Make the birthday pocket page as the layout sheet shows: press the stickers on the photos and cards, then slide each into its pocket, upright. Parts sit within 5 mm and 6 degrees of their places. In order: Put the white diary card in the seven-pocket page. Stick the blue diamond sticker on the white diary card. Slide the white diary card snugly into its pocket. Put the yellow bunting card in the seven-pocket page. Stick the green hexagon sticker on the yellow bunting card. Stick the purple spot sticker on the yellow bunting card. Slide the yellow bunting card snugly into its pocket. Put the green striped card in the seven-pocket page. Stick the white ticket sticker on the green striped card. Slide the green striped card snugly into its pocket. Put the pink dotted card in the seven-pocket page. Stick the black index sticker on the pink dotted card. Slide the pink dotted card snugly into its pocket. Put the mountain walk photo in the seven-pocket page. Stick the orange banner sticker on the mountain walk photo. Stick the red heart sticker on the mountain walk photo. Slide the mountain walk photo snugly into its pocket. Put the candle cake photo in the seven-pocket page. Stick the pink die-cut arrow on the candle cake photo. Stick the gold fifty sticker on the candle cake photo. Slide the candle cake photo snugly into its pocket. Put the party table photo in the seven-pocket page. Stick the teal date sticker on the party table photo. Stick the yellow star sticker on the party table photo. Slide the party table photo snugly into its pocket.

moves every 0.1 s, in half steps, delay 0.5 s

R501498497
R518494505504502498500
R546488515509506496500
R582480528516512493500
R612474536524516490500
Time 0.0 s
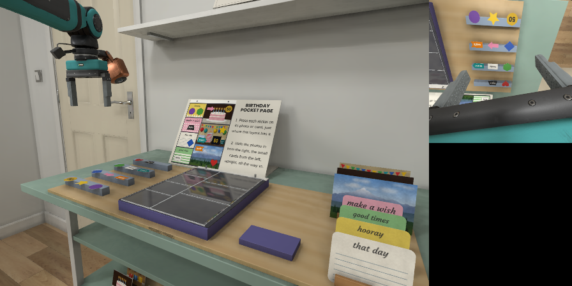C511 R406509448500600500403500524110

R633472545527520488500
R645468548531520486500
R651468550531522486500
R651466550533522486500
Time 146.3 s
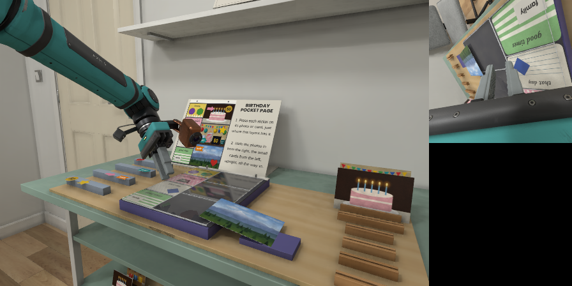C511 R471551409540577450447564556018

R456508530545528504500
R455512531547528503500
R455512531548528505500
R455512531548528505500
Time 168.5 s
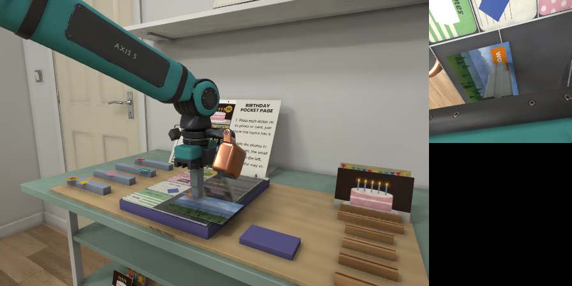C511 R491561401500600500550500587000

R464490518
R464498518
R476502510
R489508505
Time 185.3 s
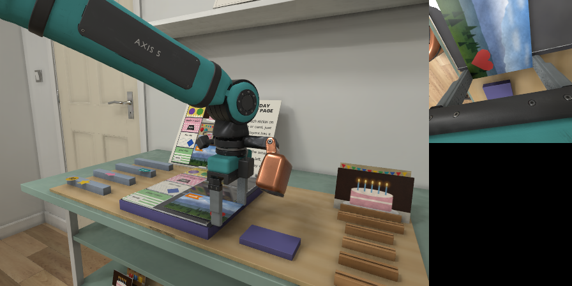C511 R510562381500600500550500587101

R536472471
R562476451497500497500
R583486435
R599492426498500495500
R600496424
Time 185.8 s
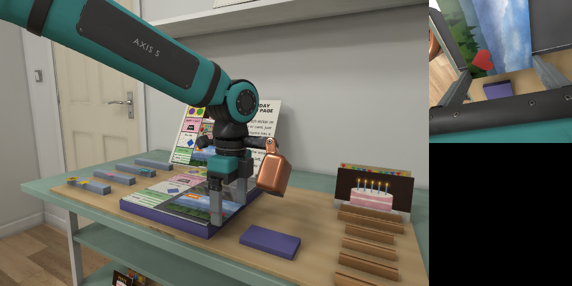C511 R510562381500600501550500587101

R596496425498500495500
R578500438
R554506454
R530510474
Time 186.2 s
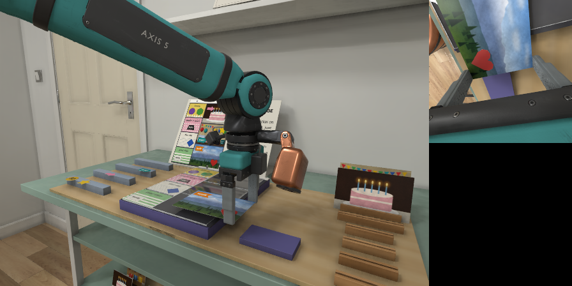C511 R518559376501600500550500587101

hold
hold
R498500496499500498500
R499498498
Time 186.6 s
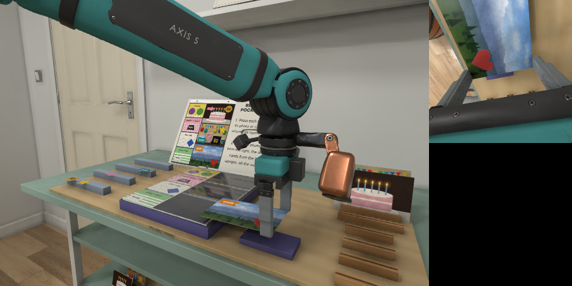C511 R533559365503600499550500587101

hold
hold
R497502499499498498500
R497506499
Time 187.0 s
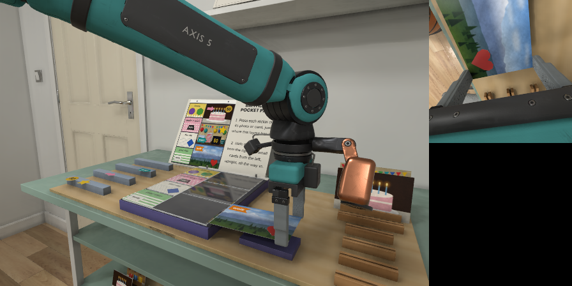C511 R537560362503600498550500587101

R497506499
R497504499
R494502501500500500500
R491500504
R485500506
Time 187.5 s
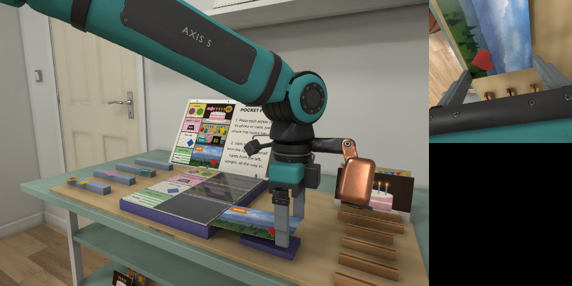C511 R537561362504600498550500587101

R478498510
R464500518501500502500
R450500526502500504500
R440502533
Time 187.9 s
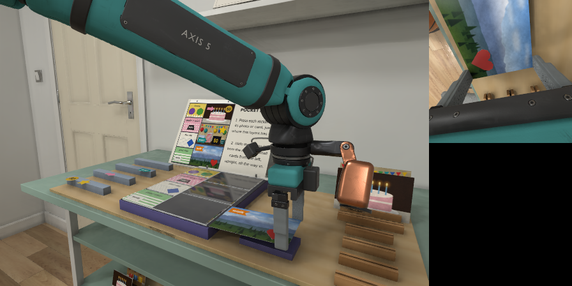C511 R537562362504600498549500587101

R433502536502500504500
R430502539503500503500
R428500540503500503500
R428500540503500503500
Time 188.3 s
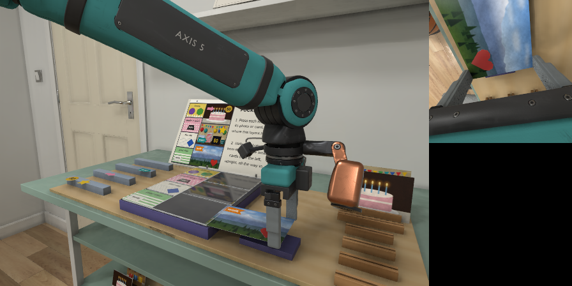C511 R533562364504600498549500587101

R429500537
R435500535
R443498529501500502500
R459498522
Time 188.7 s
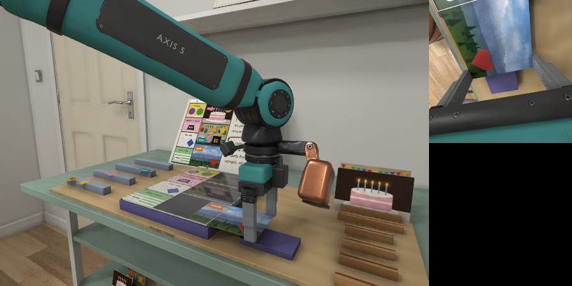C511 R524563370502600499549500587101

hold
hold
hold
hold
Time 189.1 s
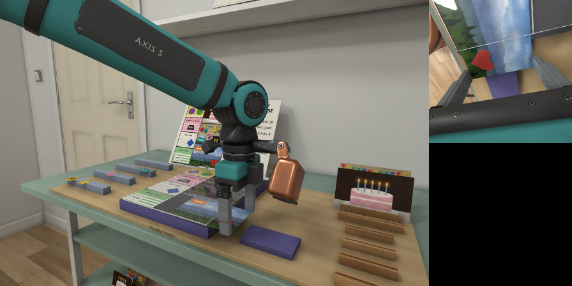C511 R513563375501600499549500587101

hold
R499496498501500502509
R503496497
R511496491503500501500
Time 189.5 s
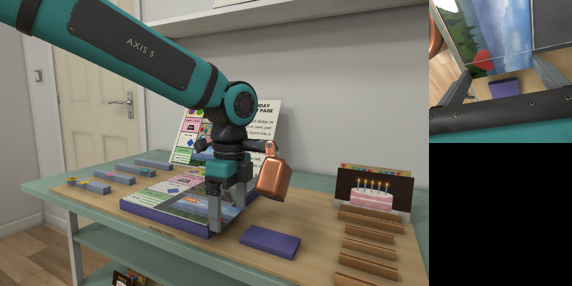C511 R510563378501600500549500587101

R521498484
R527498482
R527498482
R519498488
R509498492500500500472
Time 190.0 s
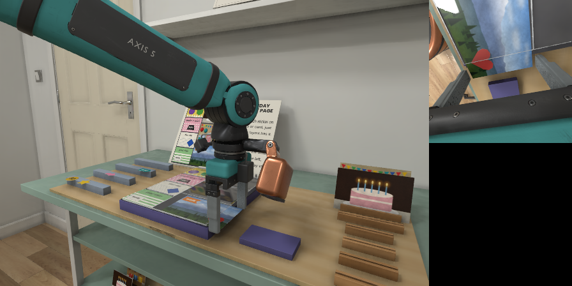C511 R510563377500600500549500587110

R501496497
R494496501
R487496506
R478496510
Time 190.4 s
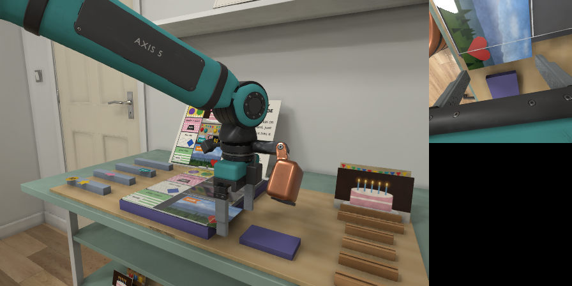C511 R514563375500600501549500587110

R471496515
R468496516
R471496515
R478498510
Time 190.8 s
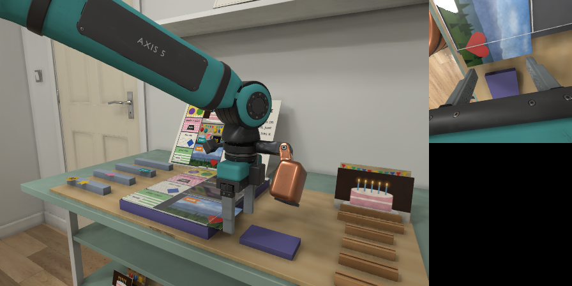C511 R514563375499600501549500587082

hold
hold
hold
hold
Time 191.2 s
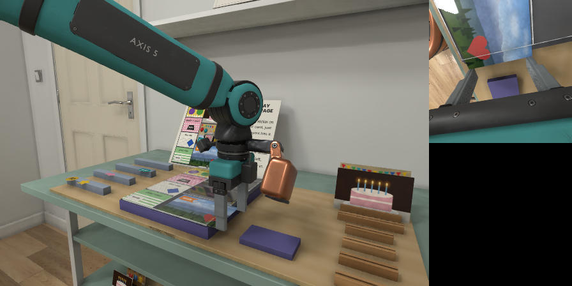C511 R511563377500600501549500587082

hold
R503496497
R507490495499500498460
R512466497497500497460
R517442504494500492460
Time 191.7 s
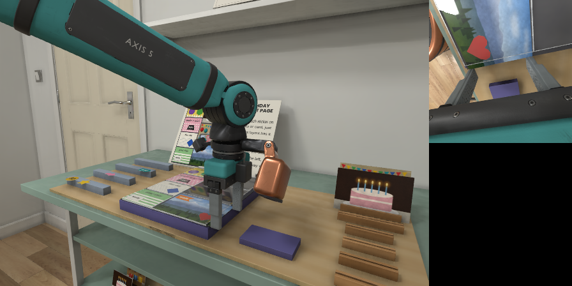C511 R509563378499600501549500587082

R532430519486498482473
R551432532477496473500
R567442543471494464500
R574450550467494460500
R578458553466494458500
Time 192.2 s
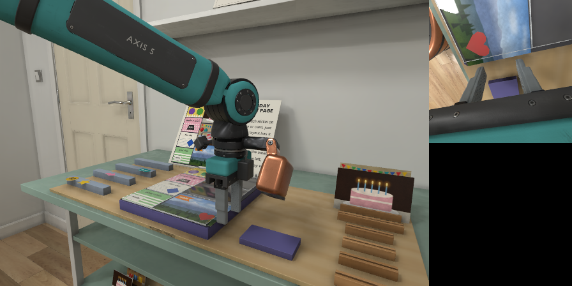C511 R510561378500600500549500587042

R579464555466494456500
R581474556466494456500
R582480558466494456500
R585486559468494457500
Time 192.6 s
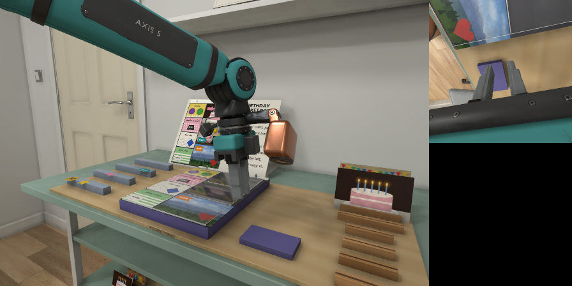C511 R518551382514598489548503588024

R584488562466494458500
R584488562466494458500
R584488562466494456500
R582488562466494456500
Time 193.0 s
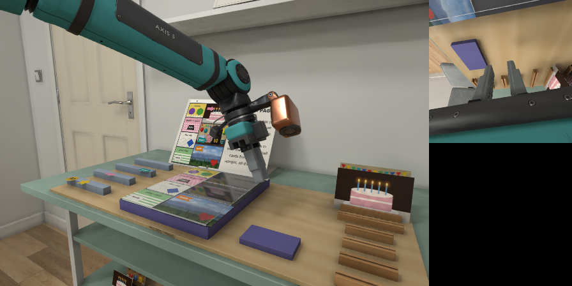C511 R530546391536589472547509588024

R582488562466494456500
R582488562466494456500
R585490559466492458500
R593504538471494463500
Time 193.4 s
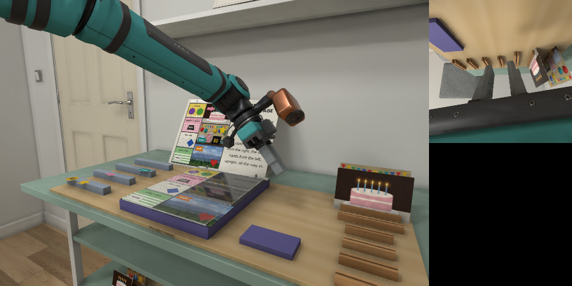C511 R543545400554573459546514587024

R600520515475494467500
R589532494
R570532480490498487500
R540522482
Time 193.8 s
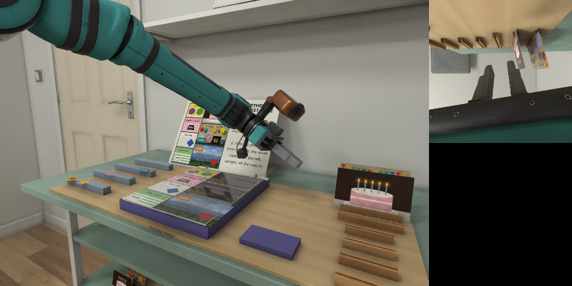C511 R556543410570551450548519586024

R519510488
hold
hold
hold
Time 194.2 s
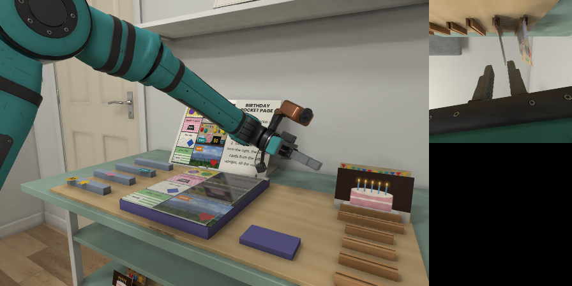C511 R570546413578533447549522585024

hold
R514502487
R527508477
R537512471499500498500
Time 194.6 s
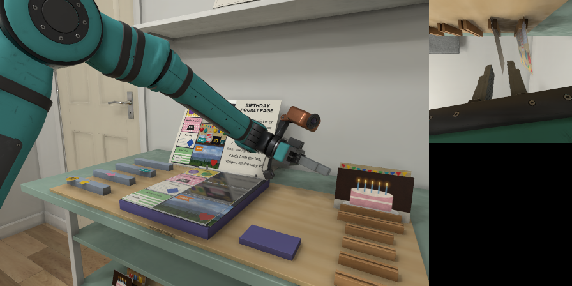C511 R574549412579531446549523584024

R536512471
R523506479
R513502485
hold
hold
